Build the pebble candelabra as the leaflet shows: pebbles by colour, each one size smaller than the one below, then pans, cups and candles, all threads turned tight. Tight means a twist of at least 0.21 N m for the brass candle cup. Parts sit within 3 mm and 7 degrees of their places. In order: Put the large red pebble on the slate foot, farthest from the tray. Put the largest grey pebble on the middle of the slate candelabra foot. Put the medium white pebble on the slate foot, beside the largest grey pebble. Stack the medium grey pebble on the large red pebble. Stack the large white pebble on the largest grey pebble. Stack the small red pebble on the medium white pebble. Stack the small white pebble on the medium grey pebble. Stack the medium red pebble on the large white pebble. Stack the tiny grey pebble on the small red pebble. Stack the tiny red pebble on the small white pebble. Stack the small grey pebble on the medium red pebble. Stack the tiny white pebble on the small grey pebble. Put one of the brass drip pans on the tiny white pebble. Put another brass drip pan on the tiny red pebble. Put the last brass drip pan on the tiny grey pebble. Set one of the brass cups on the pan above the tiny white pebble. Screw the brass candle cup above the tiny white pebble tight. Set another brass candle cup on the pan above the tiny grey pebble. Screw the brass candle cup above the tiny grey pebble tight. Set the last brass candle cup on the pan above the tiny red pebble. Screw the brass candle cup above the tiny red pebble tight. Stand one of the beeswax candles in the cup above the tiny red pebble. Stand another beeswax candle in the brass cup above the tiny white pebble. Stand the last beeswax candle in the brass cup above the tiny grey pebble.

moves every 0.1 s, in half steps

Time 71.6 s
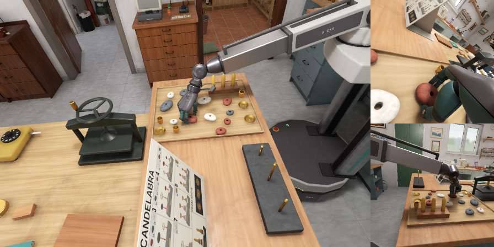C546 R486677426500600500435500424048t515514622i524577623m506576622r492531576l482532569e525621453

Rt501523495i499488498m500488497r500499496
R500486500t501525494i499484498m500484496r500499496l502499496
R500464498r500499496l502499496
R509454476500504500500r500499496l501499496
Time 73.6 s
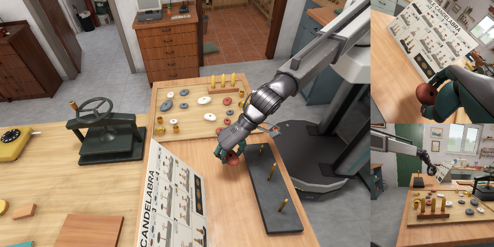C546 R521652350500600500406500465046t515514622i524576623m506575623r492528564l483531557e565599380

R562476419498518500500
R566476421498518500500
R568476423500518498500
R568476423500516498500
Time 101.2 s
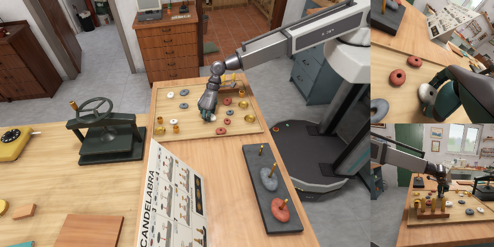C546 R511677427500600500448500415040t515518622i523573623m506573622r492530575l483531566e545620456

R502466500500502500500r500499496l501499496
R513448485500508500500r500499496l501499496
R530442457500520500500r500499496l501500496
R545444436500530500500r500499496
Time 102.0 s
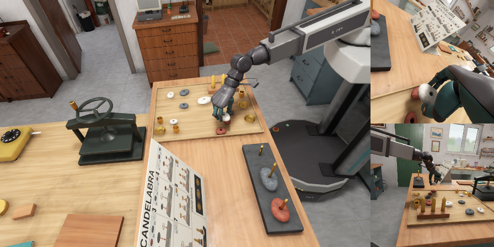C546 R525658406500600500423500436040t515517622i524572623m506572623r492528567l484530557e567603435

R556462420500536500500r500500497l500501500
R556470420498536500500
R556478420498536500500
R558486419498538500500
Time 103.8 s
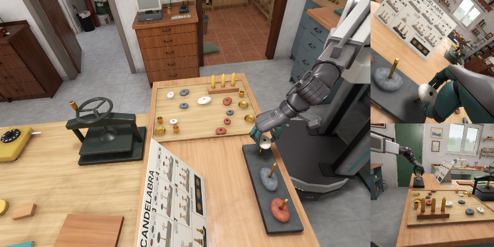C546 R554652365500600500400500495040t515517622i524572623m506572623r492528565l483531557e599598388

hold
R498504502
R498510500
R498510500
R498508502
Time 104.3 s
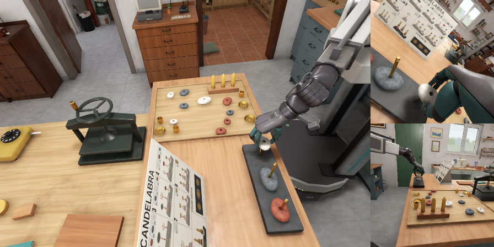C546 R554653364500600500400500495040t515517622i524572623m506572623r492528565l483531557e598600388

R498508504
R496508504
hold
R498502502
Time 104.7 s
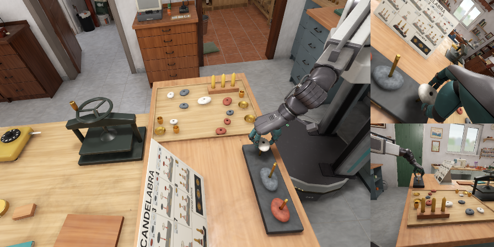C546 R554655365500600500400500495040t515517622i524572623m506572623r492528565l483531557e598601388

hold
hold
hold
R498504502
R498508502
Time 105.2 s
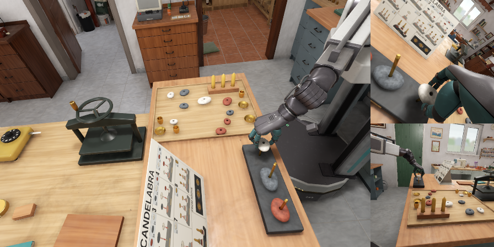C546 R554655365500600500400500495040t515517622i524572623m506572623r492528565l483531557e598601388

hold
hold
hold
R500522502
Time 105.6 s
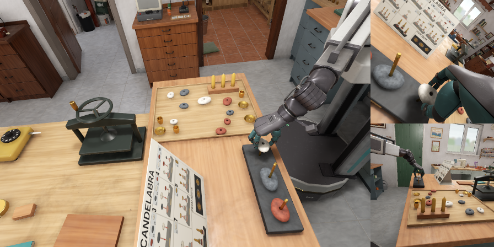C546 R554656365500600500400500495040t515517622i524572623m506572623r492528565l483531557e598602388

R500544502
R498554502
R498554502
R498542502
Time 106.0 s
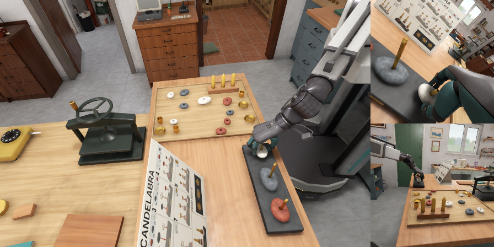C546 R554667365500600500400500495040t515517622i524572623m506572623r492528565l483531557e598611388

R500526502
R500510502
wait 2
Rt501514497i499493499m500493498
Rt500499500i500499500m500499500r500500501
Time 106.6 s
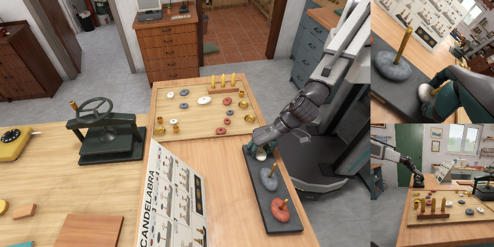C546 R554671364500600500400500495041t515516622i524572623m506573623r492528565l483531557e598614388

R498496502i500501500m500501500r500500499
R500492502r500500499
R500472502t500500499i500501500m500501500r500500499
R498450502t500499500i500501500m500501500
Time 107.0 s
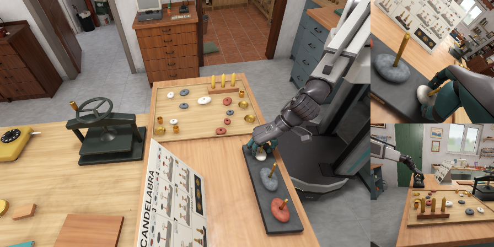C546 R554667364500600500400500495044t515515622i524574623m506574623r492528565l483531557e598612388

R498424502t500496500i500506500m500506500r500500503l500500502
R496408508500502500500t500494500i500510500m500509500r499501506l500500508
R485412529500506500500t500493500i500511500m500510500l499500505
R470436553500512500500t500497500i500507500r499503506l499501508
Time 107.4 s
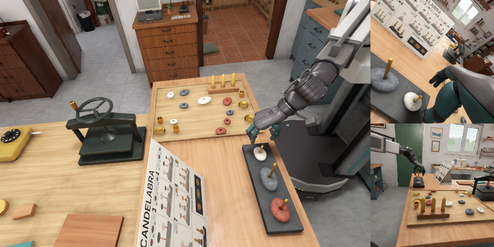C546 R552649368500600500400500498061t515508622i524585623m507584623r492529571l482531562e598598390

R456470576500518500500r500502505
R448500590500520500500r500502505l500501504
R446516596500522500500l500501502
R446516596500522500500r500501502l500501504
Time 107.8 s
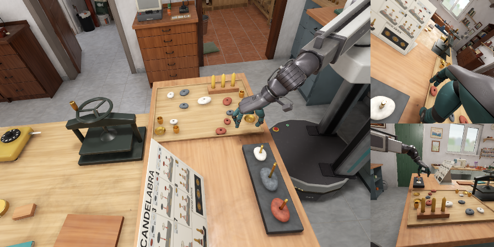C546 R542649387500600499401500513062t515509622i524586623m507586623r491531577l482532568e590596401

R446516596500522500500r500500501
R448516596502522500500l500500502
R448516596502522500500
R448516594500522500500
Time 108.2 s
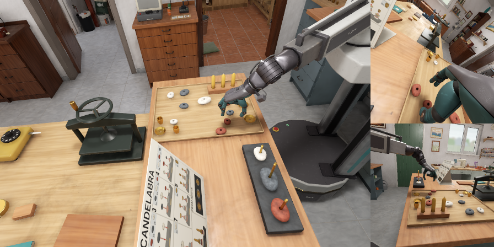C546 R531652407501600499404501529062t515509622i524586623m507586623r491531578l482532570e580598414

R446516596500524502500
R446516596502524502500
R446516596502522500500
R446516596502522500500
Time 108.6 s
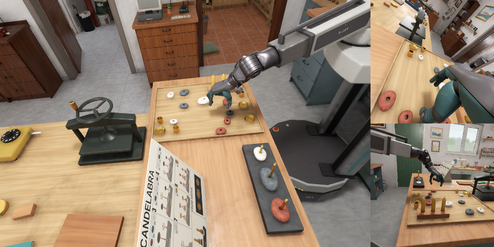C546 R519656426500600499410501544062t515509622i524586623m507586623r491531578l482532570e570601426

R448516596502522500500
R448516596502522500500
R446516596500522500500
R446516594500522502500
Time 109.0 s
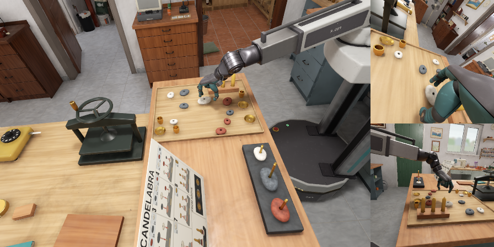C546 R508659446501600499419501558062t515509622i524586623m507586623r491531578l482532570e558604439

R448516594502522502500
R448516594502522500500
R448516594500522500500
R446516596500522502500
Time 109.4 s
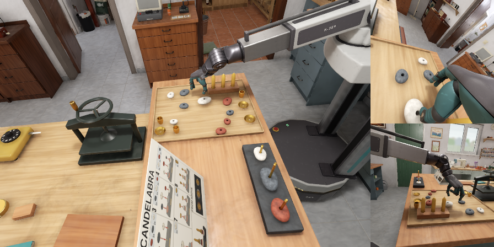C546 R497663466500600499429501571062t515509622i524586623m507586623r491531578l482532570e545607452

R448516592502522502500
R454514584502520500500
R463510566502516500500
R474508547500512500500
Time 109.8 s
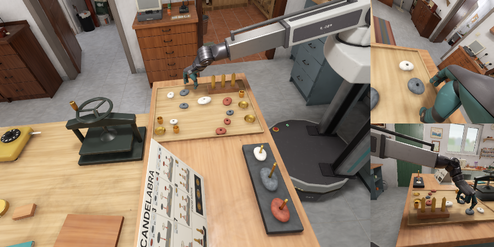C546 R488665482500600500439500579062t515509622i524586623m507586623r491531578l482532570e533610464

R485504529
R491502518500504500500
hold
hold
